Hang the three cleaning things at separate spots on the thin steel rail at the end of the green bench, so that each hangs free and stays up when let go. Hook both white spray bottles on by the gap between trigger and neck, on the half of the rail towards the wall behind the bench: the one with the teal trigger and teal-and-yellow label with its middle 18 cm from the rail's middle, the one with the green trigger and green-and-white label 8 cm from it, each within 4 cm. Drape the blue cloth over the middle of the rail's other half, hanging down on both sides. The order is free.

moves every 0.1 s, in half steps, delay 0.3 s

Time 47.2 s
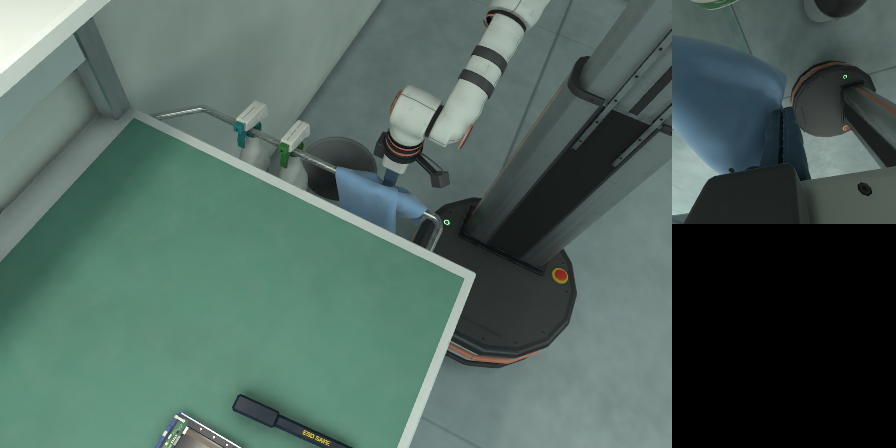C563 R541705374500600500544500590002e583611411

hold
R502498501500500500533
hold
R501500502
R503496505
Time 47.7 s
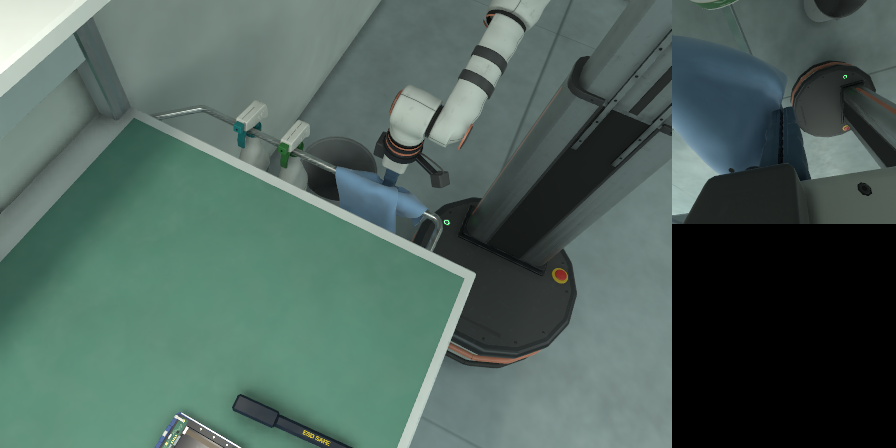C563 R541705374500600500544500590002e583611411

R506486508
R509474513500500500505
R510466517
R511460520500500500520
R511450520
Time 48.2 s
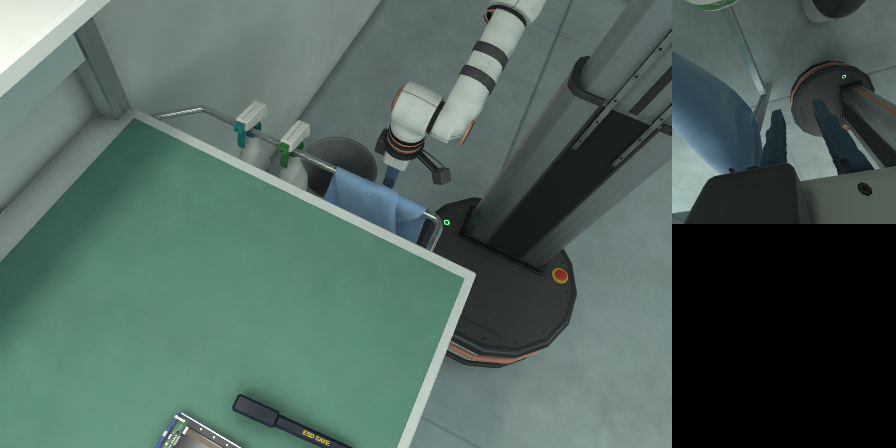C563 R542704375500600500544500590035e583610413

R511438520500500500530
R512430524
R512428524500500500521
R512442516
R510462509
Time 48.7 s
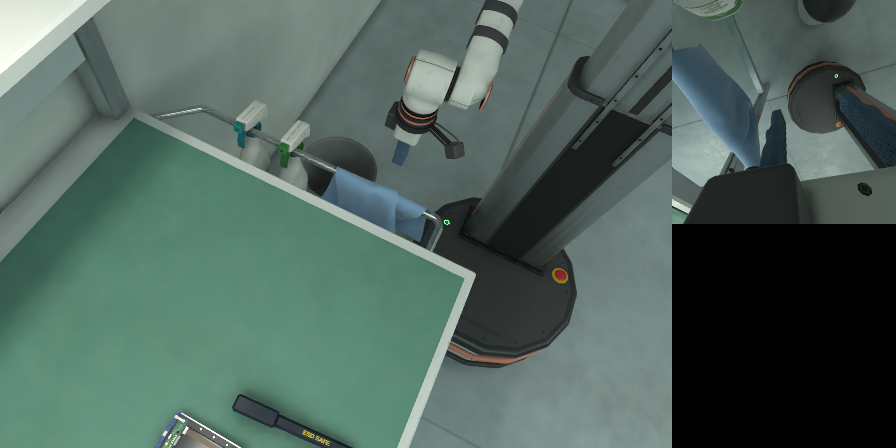C563 R545691381499600500544500590075e579600427

R506482502
hold
hold
hold
hold
